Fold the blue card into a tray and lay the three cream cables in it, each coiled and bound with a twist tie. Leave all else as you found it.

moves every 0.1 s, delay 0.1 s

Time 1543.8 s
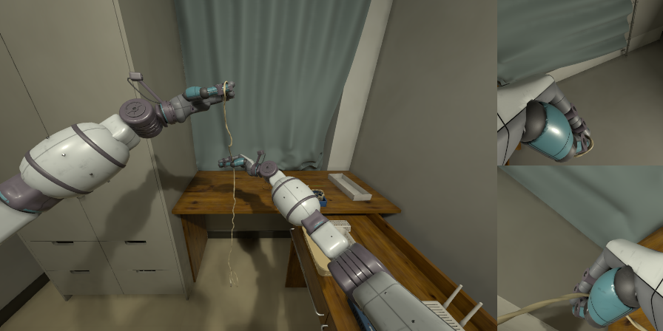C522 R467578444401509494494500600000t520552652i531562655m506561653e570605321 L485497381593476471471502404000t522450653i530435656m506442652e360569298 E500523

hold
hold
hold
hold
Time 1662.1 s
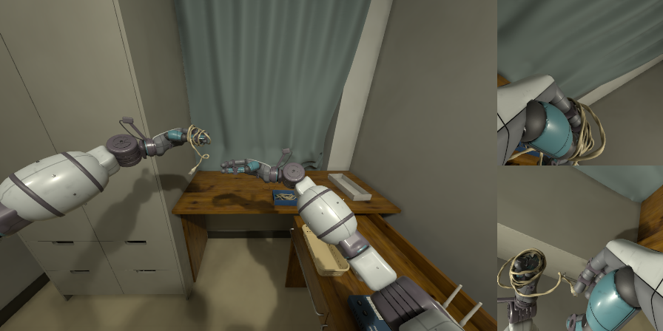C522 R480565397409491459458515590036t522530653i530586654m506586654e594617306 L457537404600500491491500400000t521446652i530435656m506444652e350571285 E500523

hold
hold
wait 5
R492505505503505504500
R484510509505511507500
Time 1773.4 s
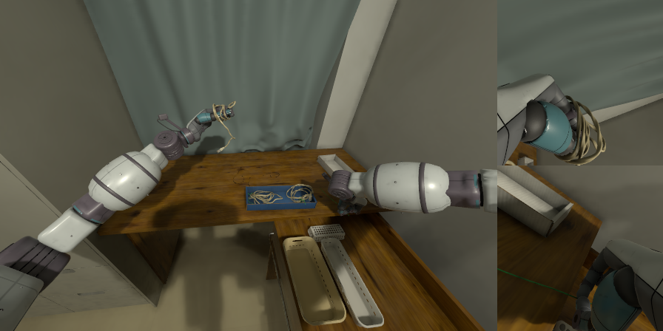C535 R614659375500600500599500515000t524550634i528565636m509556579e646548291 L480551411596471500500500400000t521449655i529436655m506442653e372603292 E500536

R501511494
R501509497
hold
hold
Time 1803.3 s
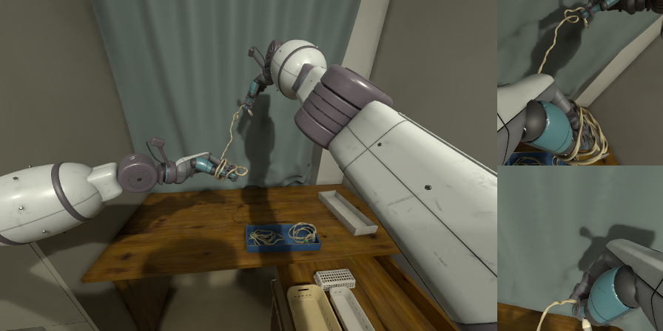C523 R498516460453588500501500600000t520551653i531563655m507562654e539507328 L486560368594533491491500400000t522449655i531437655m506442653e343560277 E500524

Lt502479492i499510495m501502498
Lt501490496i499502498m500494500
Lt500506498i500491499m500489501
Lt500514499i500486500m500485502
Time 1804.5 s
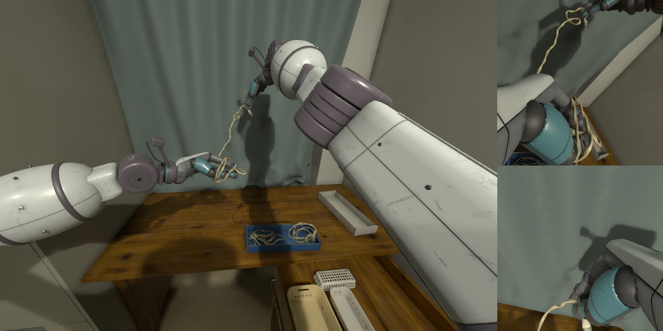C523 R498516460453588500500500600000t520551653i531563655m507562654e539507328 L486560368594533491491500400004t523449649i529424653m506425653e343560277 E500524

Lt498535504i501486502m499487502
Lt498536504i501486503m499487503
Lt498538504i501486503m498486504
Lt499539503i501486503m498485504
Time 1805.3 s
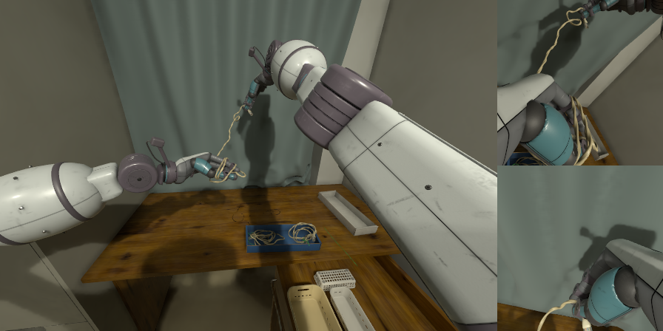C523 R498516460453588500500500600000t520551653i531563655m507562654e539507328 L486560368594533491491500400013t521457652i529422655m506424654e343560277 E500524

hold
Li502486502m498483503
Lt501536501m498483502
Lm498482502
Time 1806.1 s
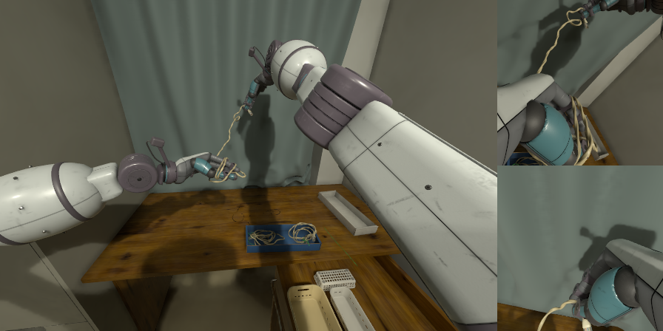C523 R498516460453588500500500600000t519551653i531563655m507562654e539507328 L486560368594533491491500400014t522458652i530422655m506425654e343560277 E500524

R500497496500500498500e533511506 L500506500i502487501
R501499491500500497500e550516508 L500510501501500501500m497479503e500500499
R502502488500500498500 L501513501m497479503
R502496488500500498500 L501510501501500501500m497478503
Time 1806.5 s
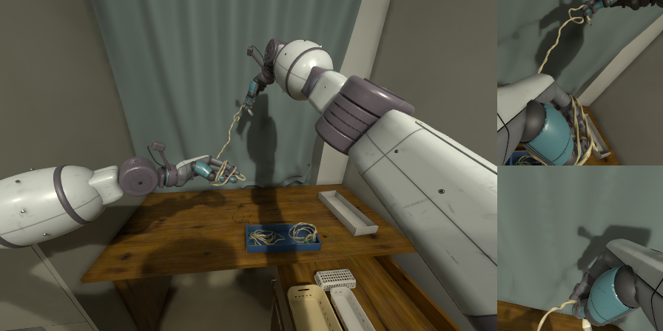C523 R498515458456590500501500600000t519551653i531563655m507562654e550511330 L486563368594534492491500400013t522457652i530423654m506424654e343560277 E500524

R501498488500500498500 L499514499i502486502
R499498484500499497500 L497518500500500501500m497477504
R500496477500499494500 L497527501500500502500
R502496472499500492500 L499534501500500503500i502486501m497477503
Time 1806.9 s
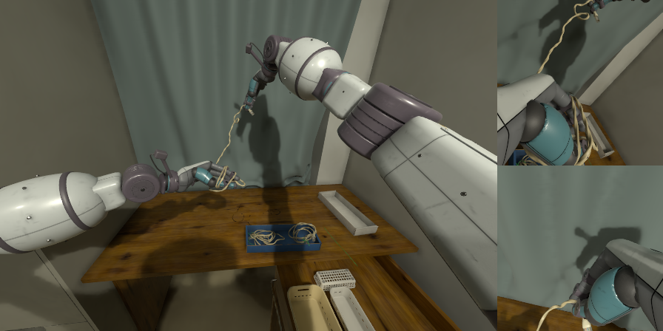C523 R499515453458591501501499600000t519551653i531563655m507562654e562514330 L486569369593535492491501400014t522457652i530422655m506423654e343561277 E500524

R504495469499500492500 L499535501500500503500t501537502
R504494469500500492500 L499535501500500503500e501507499
R502493469500499492500e520498495 L498536501500500503500
R501494476499499494500 L498528501
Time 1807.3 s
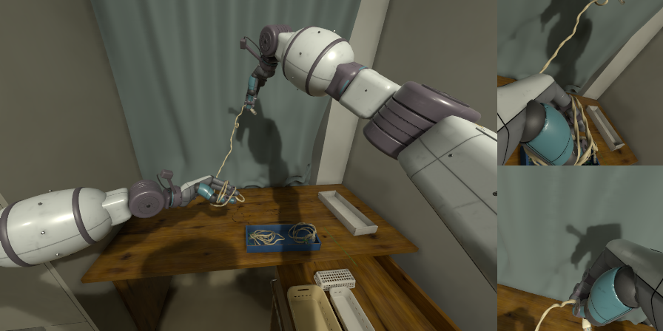C523 R500513440471596502501499600000t519551653i531563655m507562654e574513329 L485585369592539491491500400014t522457652i530422654m506422655e343566276 E500524

R500499488 Li502485502
L500503501500500501500
L500499501
Lm497477502
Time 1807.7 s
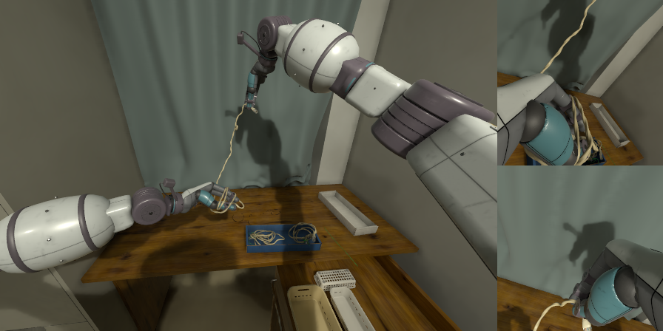C523 R501512435475597501500500600000t519551653i531563655m507562654e578513327 L485591369591541491490500400015t522457652i530422654m506422655e344568276 E500524

hold
hold
R500500500 L500499499
hold
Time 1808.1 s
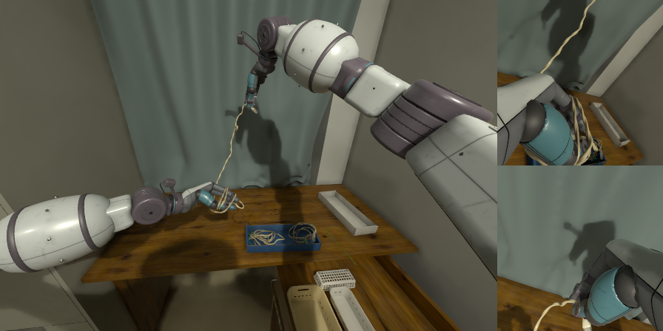C523 R501512435474597500500500600000t519551653i531563655m507562654e578513328 L485591369591541491490500400015t522457652i530422654m506422654e344568276 E500524

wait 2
Li502485502
hold
R500497496 L499501506
R501490486 L497505525i502486502m497476503
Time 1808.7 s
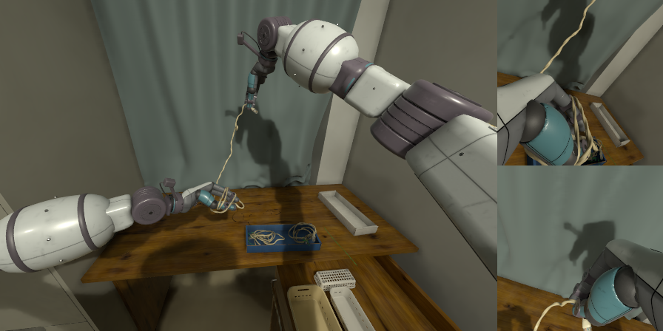C523 R501512435474597500500500600000t519551653i531563655m507562654e578513328 L485590369591541491490500400015t522457652i530421655m506422654e344567276 E500524

R503483476 L496509544
R505481473 L496511553e519511526
R505483472 L496510553e521515525
R503484470 L496507553e523517525
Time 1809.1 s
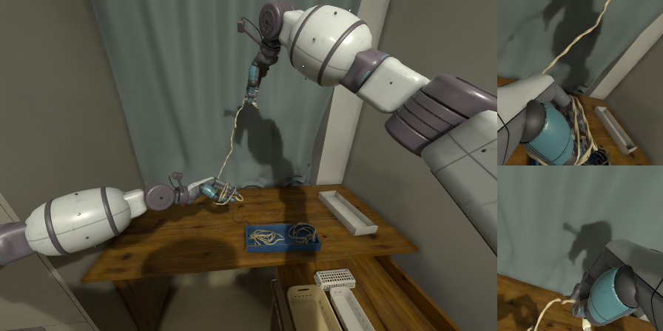C523 R502505425475597501500499600000t519551653i531563655m507562654e583511326 L483594387591541491490500401015t522457652i530421655m506422655e349570284 E500524

R500485467 L496502552i502487502e525515526
R498492464 L498497551e527511527
R497498461 L501489551e528506529
R496505458e522501492 L504482551i502488501e530500531
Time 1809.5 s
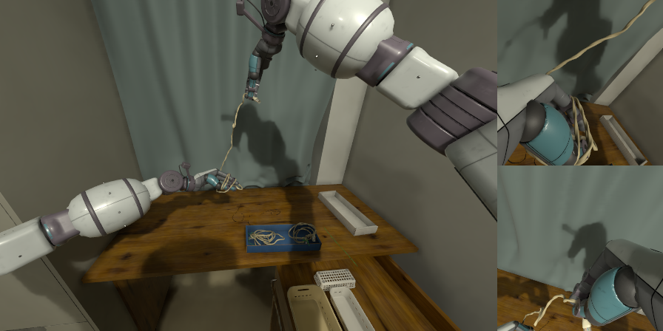C523 R502501411475597501500499600000t519551653i531563655m507562654e591509323 L482594409591541490489500401015t522457652i530421655m506422655e360578295 E500524

R494511458 L506477549e531495531
R492513459499499502500 L508468547501499499500e532489530
R490516461498497505500 L509464542500499498500i502488501
R488521466498495508500 L511462537500499498500
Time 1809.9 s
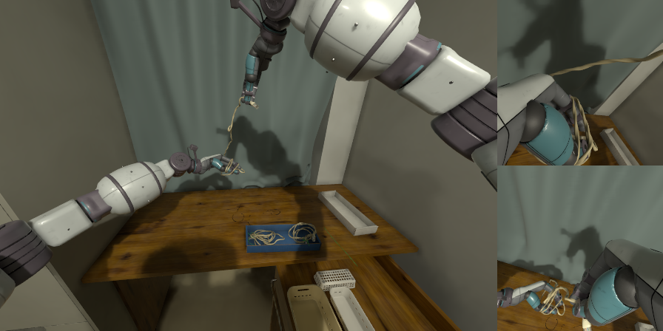C524 R499504396474596501500499600000t519551653i531563655m507562654e600511319 L484585426591540490489500401015t522457652i530421655m506422655e373577308 E500524

R488521472498493511500 L513458533500499497500
R487524478497492514500 L515454529500499496500
R486526483496491517500 L515452525500499495500e526478520
R486529486496490519500 L515451520500499495500
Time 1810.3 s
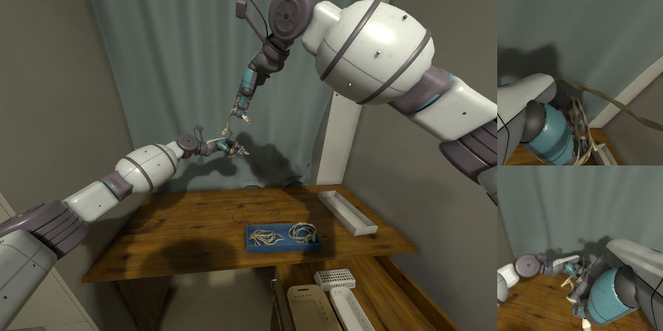C523 R492514382458591496490500600000t519551653i531563655m507562654e609522318 L490565442593535490490500401015t522457652i530422654m506422655e387571319 E500524

R487532490496490520500e520551496 L514451516500499494500
R489537495495491522500e520557494 L512452510499499493500i502488502
R491542500494492524500e518564492 L510453505499499493500
R493550506493492525500e515573489 L509457499499500492500
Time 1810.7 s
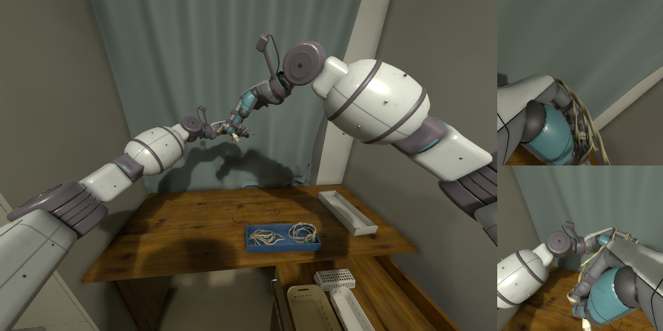C523 R486527378435575484477501597000t519551653i531563655m507562654e616542317 L496544448596527491490500400015t522457652i530422655m506422655e396562325 E500524

R494551512493493526500e509575486 L507454493500500492500
R496553518492495526500e503574485 L504457486500500492500
R499553524492496525500 L501460480499500492500
R502549532492498524500 L498463473499500492500
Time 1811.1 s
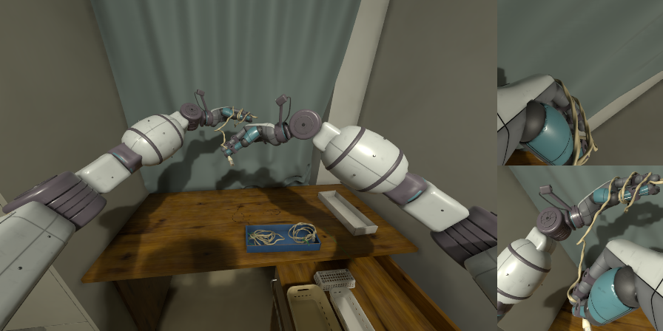C524 R483546383416546472468500595000t519551653i531563655m507562654e620571312 L499526444598516491491500400015t522457652i530421655m506422655e396557326 E500524

R503545538493499522500 L496462467500500493500t502537501
R505545543493500521500 L494466463500500493500e470491484
R505540540494500518500 L495472466499501494500
R503525525496501511500 L496483480i502489501
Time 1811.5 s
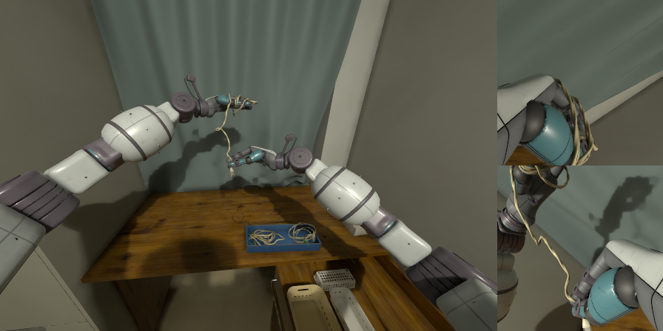C523 R485563398407516466466500594000t519551653i531563655m507562654e612597308 L498511430600505492492501400015t523457652i530421655m506422655e386554320 E500524

hold
hold
L502501500
hold
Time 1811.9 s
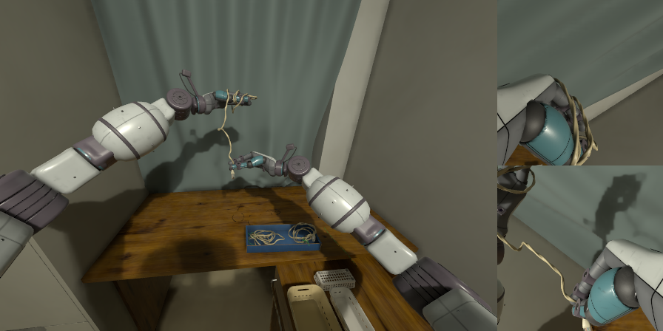C523 R485567402406509467466500594000t519551653i531563655m507562654e606605308 L497508427600504491491500400014t523457652i530422655m506422655e382552318 E500524

Lt501538502
R499501500
R499501500 L499501501
hold
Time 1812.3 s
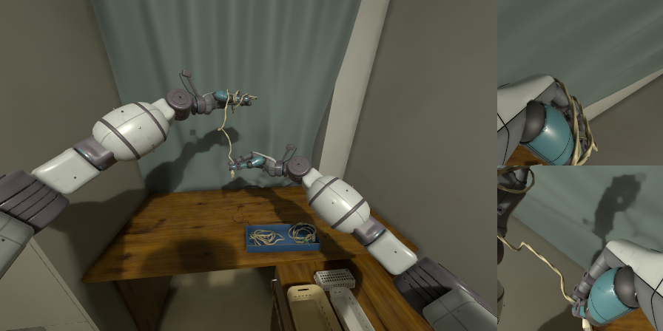C523 R485567402406509467467500594000t519551653i531563655m507562654e606605308 L497508427599504491491500400015t523457652i530422655m506422655e382552318 E500524

hold
hold
R503499496500500499500 L484500502
R506498491 L467501505
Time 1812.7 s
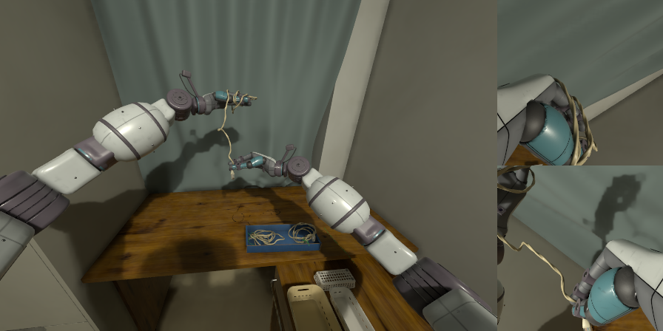C523 R485567402406509467467500594000t519551653i531563655m507562654e606605308 L497509428599504491491500400015t522458652i530422655m506422655e382553318 E500524

R508498489501500498500 L457501507
R508498488501499498500 L459501506e489504493
R512496489501499498500 L461502507500500501500t501537501
R517496489501500497500e519491492 L463503508
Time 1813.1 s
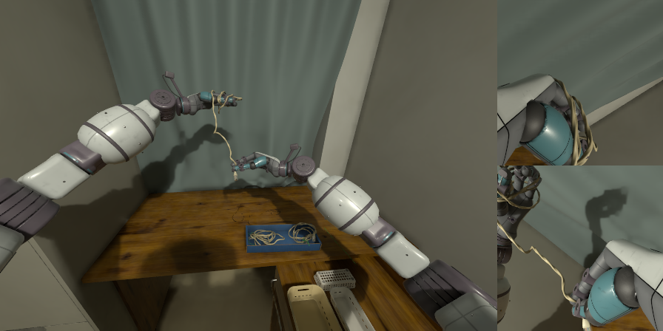C523 R489566397406512467466500594000t519551653i531563655m507562654e611604305 L480509430600504491491500400015t522458652i530422655m506422655e379555315 E500524

R526493488502500495500e525486490 L464505510500500502500
R531491488502500495500e526485488 L468506510
R521495492501499496500 L481504506500500502500t500537502
R508498497 L493501502
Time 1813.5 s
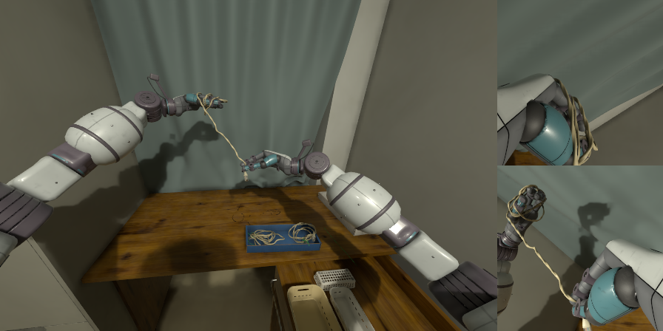C523 R498564393407518468467500594000t519551653i531563655m507562654e620600301 L467511434599506491491500400015t523457652i530422655m506422655e376557314 E500524

hold
Rt506533485
L500499501500501500500m498477502
hold
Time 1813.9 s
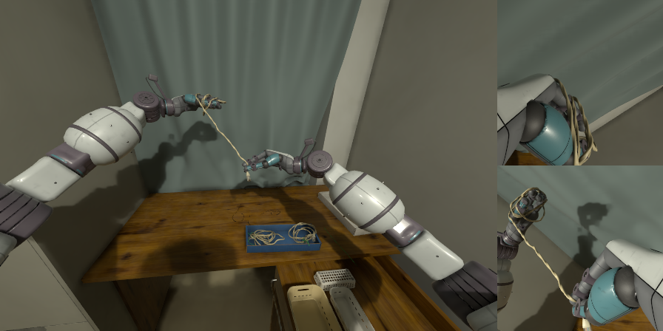C523 R500564392408520467466500594000t519551653i531563655m507562654e622599300 L465512434599507491491500400015t522458652i530422655m506422655e376557314 E500524

hold
hold
Lm497477503
hold
R499503501500500501500 L501498499t501537502
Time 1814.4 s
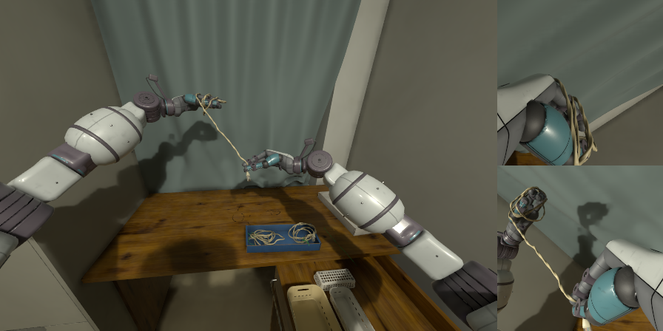C523 R500564392408520467466500594000t519551653i531563655m507562654e622599301 L466512434599507491491501400015t522458652i530422655m506422654e376557314 E500524

R495511505499500503500 L509490496
R490520509498500505500 L517483492499500499500t502536501
R488525511498500506500 L520479491499500498500t502536501
R490524511498501505500 L517480492
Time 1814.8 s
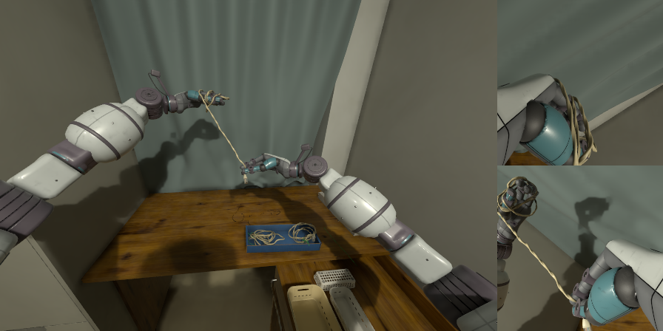C523 R497569395407515466466500594000t519551653i531563655m507562654e618603301 L470507432599505491491501400015t522458652i530422654m506422654e376555314 E500524

R492521509499501504500 L512481493500501499500
R496518505499500503500 L506483495
R499518502 L501485498
R501516500 L497485500t505537501i501488502
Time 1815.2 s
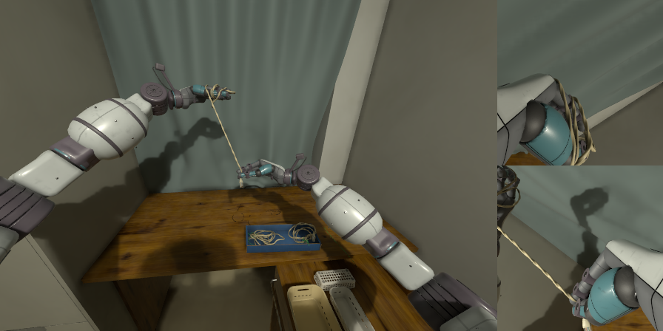C523 R494575398406509466466500594000t519551653i531564655m507562654e612610301 L476502430600503492492502400015t519457652i530422654m506421655e377554315 E500524

R502514499 Lm496479502
Lt508537502
Lt509538502i502487502
L493489501t510538503m497479503
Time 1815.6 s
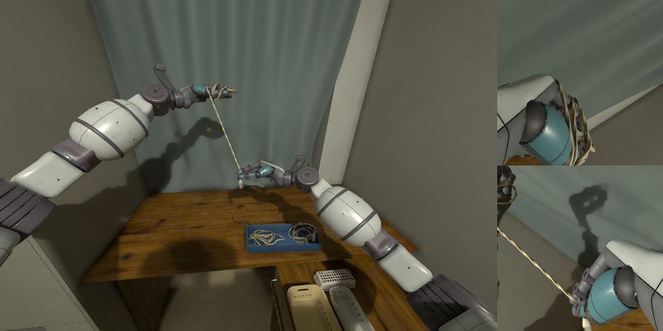C523 R493576398406509466466500594000t520551653i531564655m507563654e611611301 L477501430600501493493504400015t518457651i529423655m506421654e377555315 E500524

Lt511538502
R502508499 L495491501
R497500497 L499499503t510537502m497480503e503485503
R493490493500500498500 L503508506t509537502i503487502
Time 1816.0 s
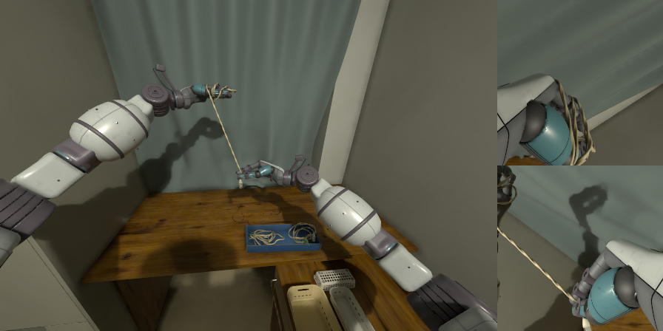C523 R493575398406509466466500594000t520551653i531564655m507562654e611611301 L477501430600500493493504400016t520458652i529422655m506421655e377555315 E500524

R490478486502500496500e513480505 L507518513496503506500
R491467479504500492500 L512526519497502506500t503536501
R493460470505500487500 L515532527498501507500i502487501m497479502
R495456464506500483500 L515536532499500507500t501536501
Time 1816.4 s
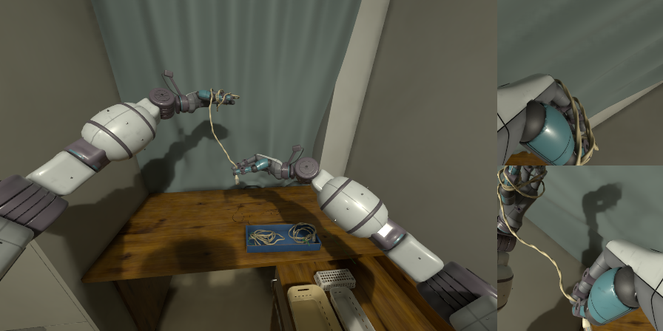C523 R489566391407518467466500594000t519551653i531564655m507562654e616603303 L480509436599505491491501400016t525459652i530422655m506422655e382555317 E500524

R497453463507501480500 L511537532500500507500e529501516
R499453467507502478500 L507539529501500508500t500536501e526501513
R501451472507504476500 L501539524501499508500t499536501e520502510
R504452477507505475500 L496540519501499508500e514505507
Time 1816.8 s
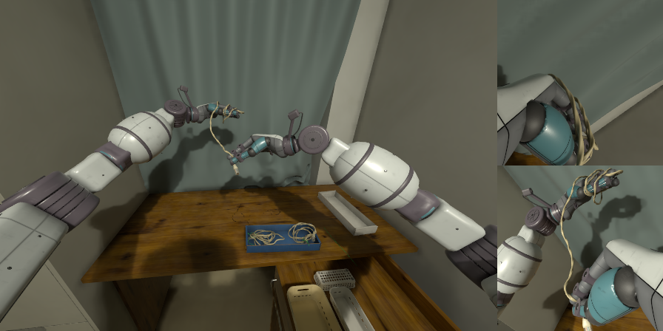C523 R488548377416546472469501595000t519551653i531564655m507562654e626578306 L484526449598516490490501401015t525458652i530422654m506423655e393556324 E500524

R507452483507506474500 L491541514501499508500t498536501e507506503
R509455488507507475500 L488541509501500509500e501508500
R512461494506507477500 L486541504500500508500t498536501i502486502m497478502e496510497
R515471499505506479500 L483544500500499507500e490515494
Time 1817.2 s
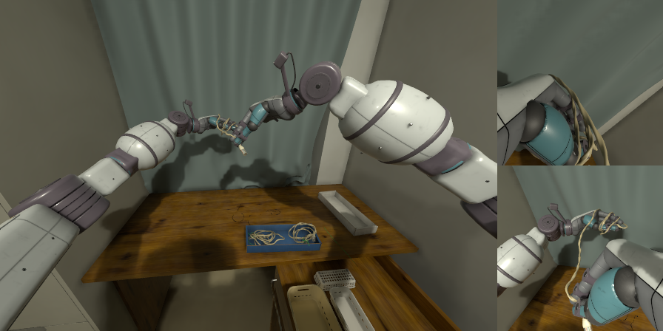C523 R493530371435575486479501598000t519551653i531564655m507562654e626550311 L481543454596527491490501400015t524458652i530423654m506422655e398559326 E500524

R518479505504506483500 L482543495501499505500t498536501e484518490
R520488509502506485500 L480545491501500505500t498536501e481520488
R521495512501506487500 L479548488500500504500e479523486
R522497515501505489500 L477545487500500503500t498536501e478522484
